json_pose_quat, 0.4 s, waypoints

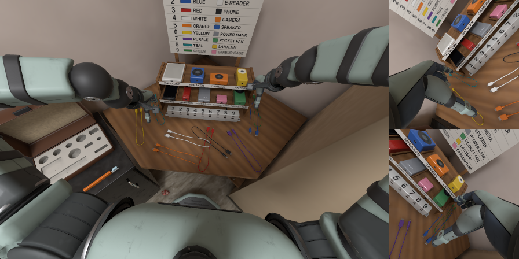R 529 -188 1094, 0 0 -100, 100 0 0, 81, tips 13 -10 103, 18 89 104, 3 90 105, -11 90 102. L 444 204 1067, 0 0 -100, -100 0 0, 60, tips 13 11 103, 13 -89 104, 5 -36 64, -9 -33 58. Base. Head 5 58. Camera 122 7 1478, 52 5 -85, 10 -100 0
{"right": {"position": [0.529, -0.188, 1.094], "rotation": [0.000, -0.707, -0.707, 0.001], "gripper": 0.081, "thumb": [0.013, -0.010, 0.103], "index": [0.018, 0.089, 0.104], "middle": [0.003, 0.090, 0.105], "ring": [-0.011, 0.090, 0.102]}, "left": {"position": [0.444, 0.204, 1.067], "rotation": [0.001, 0.707, -0.707, 0.000], "gripper": 0.060, "thumb": [0.013, 0.011, 0.103], "index": [0.013, -0.089, 0.104], "middle": [0.005, -0.036, 0.064], "ring": [-0.009, -0.033, 0.058]}, "base": [0.000, 0.000, 0.000], "head": [0.095, 1.019]}

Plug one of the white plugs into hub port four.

{"left": {"position": [0.453, 0.205, 0.992], "rotation": [-0.082, 0.680, -0.724, -0.076], "gripper": 0.043, "thumb": [0.013, -0.003, 0.098], "index": [0.013, -0.075, 0.098], "middle": [0.005, -0.037, 0.062], "ring": [-0.009, -0.034, 0.055]}}
